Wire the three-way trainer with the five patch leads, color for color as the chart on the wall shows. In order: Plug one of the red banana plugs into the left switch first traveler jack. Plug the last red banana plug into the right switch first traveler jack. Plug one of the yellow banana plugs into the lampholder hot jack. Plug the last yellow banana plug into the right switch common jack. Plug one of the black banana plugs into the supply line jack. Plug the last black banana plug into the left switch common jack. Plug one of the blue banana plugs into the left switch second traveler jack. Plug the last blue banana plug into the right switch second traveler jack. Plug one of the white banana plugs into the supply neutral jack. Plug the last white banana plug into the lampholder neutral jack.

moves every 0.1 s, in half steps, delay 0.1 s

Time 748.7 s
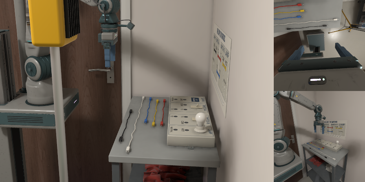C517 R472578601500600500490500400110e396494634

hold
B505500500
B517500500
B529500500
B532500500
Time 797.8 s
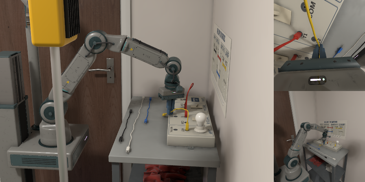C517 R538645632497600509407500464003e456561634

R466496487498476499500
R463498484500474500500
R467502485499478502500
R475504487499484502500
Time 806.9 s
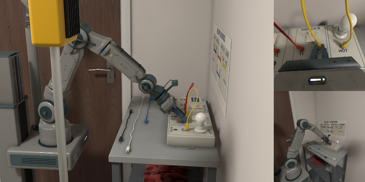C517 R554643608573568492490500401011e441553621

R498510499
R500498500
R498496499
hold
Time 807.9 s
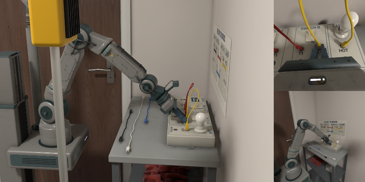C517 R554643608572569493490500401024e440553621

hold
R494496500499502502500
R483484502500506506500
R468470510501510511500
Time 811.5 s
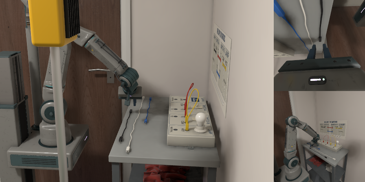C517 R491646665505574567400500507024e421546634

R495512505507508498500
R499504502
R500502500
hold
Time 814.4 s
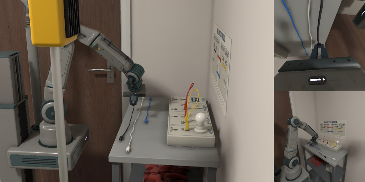C517 R495645673494584554400499491011e426547637

R537468508471472494500
R539472511471470492500
R542476512474470491500
R545478510474470489500
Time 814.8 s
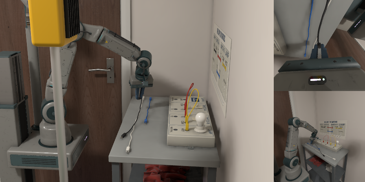C517 R504637675489594531405499468011e431549642

R547480509472470488500
R549484511473470486500
R549484511475472485500
R551486512475472485500
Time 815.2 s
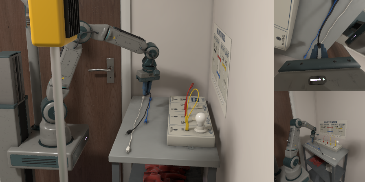C517 R513634677493599511414500449011e437552647

R553488510476470483500
R555490511476470481500
R555490511479470480500
R555490513479470478500
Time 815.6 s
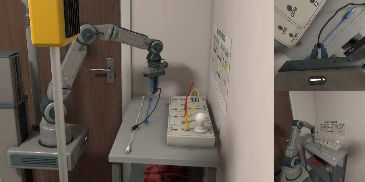C517 R524631679504600494426499433011e442555652

R555492513481470478500
R555492513482470476500
R555494511482472476500
R555494513484472475500
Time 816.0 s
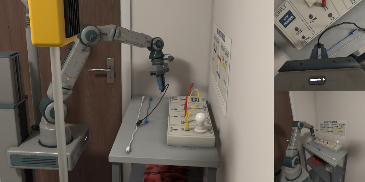C517 R534630681519597484439499420011e444556655

R555496513486470474500
R553500512486470474500
R553502512487470472500
R552506514489470472500
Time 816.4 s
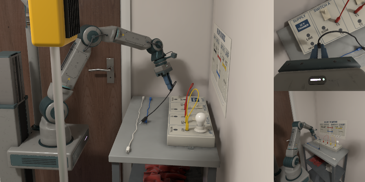C517 R545629683540590480457500410011e445558658

R552510514491470473500
R552516516493470471500
R549520518493472471500
R539524515496476476500
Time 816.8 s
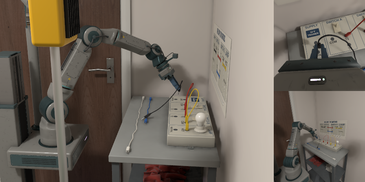C517 R555631687560579485476499403011e445558659

R530526512496482482500
R517518505499490489500
R506508502
R500502500
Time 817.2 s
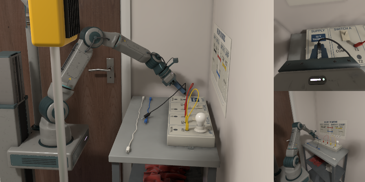C517 R562636689572569492489499401011e446560663

hold
hold
hold
R501500498
hold
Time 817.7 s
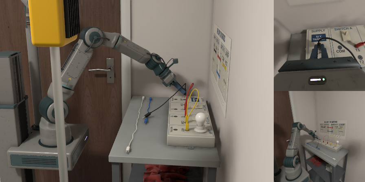C517 R562636689572569492489499401011e446560663

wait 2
R499502498
R499508496
R499512498
R500518500
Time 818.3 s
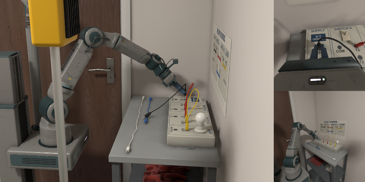C517 R562637689572569492489499401011e446560663

R500524500
R500532500
R500536500
R500542500
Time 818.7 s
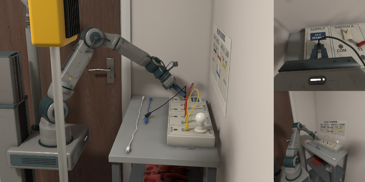C517 R562641689572569492489500401011e447562665

R500534500
hold
R500512500
R501500498
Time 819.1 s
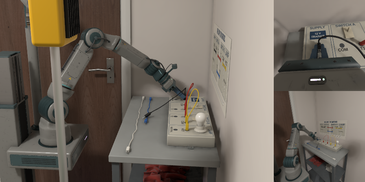C517 R562643689573568492489500401011e447562667

R501498498
hold
hold
R500498500499500502513
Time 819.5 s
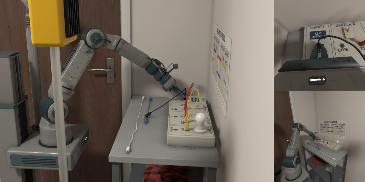C517 R562643689572569492489500401011e448562665

hold
hold
hold
R494492500
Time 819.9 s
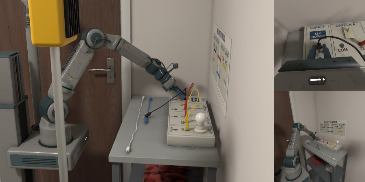C517 R562642689571570492489500401024e448562665

R481480501501498504500
R463464498501494511500
R445450489503490519500
R435450474503488528500
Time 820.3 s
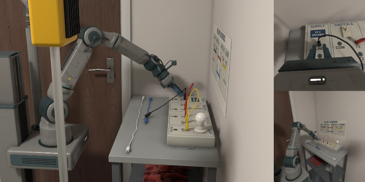C517 R555636688566575495493500400024e444557658

R432460461501484534500
R435474451500482537500
R436482447500482539500
R439488444498482539500
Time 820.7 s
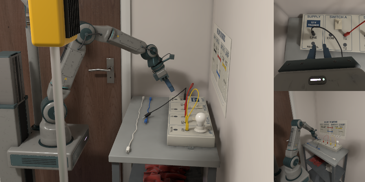C517 R542630679547588502504500400024e438552645

R441492442498482539500
R443496443496482536500
R445500444496482536500
R446508446494482538500
